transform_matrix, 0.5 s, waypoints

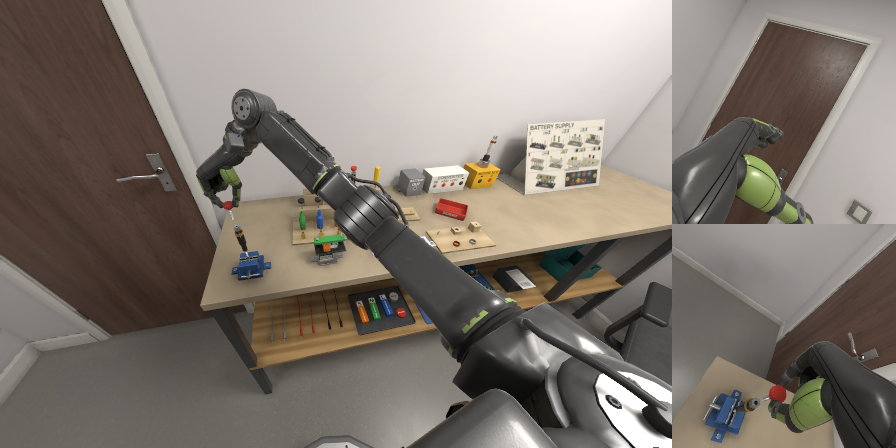R 615 17 1090, 1 1 -100, 34 94 1, 9, tips 16 29 124, 16 61 126, 7 45 63, -10 42 56, -22 42 51. L 413 274 1334, 78 -61 -16, -62 -68 -40, 96, tips 15 12 123, 21 -106 124, 4 -106 125, -13 -107 122, -28 -104 102. Base. Head -25 39. Camera 101 -33 1388, 70 -32 -63, -42 -91 0
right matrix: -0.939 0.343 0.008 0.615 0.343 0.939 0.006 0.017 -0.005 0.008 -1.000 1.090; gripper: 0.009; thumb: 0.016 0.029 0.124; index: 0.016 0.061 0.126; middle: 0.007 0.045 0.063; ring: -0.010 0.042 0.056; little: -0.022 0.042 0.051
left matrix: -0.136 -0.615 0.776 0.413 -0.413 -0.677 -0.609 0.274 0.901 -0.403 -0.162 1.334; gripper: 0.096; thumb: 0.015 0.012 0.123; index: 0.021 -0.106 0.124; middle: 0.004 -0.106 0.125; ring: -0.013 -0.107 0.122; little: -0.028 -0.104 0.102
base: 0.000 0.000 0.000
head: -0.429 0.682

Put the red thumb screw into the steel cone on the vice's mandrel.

right matrix: -0.939 0.343 0.007 0.613 0.343 0.939 0.006 0.016 -0.004 0.008 -1.000 1.082; gripper: 0.000; thumb: 0.018 0.047 0.119; index: 0.019 0.044 0.119; ring: -0.011 0.043 0.056; little: -0.021 0.041 0.051
left matrix: -0.137 -0.615 0.777 0.413 -0.414 -0.677 -0.609 0.274 0.900 -0.405 -0.162 1.334
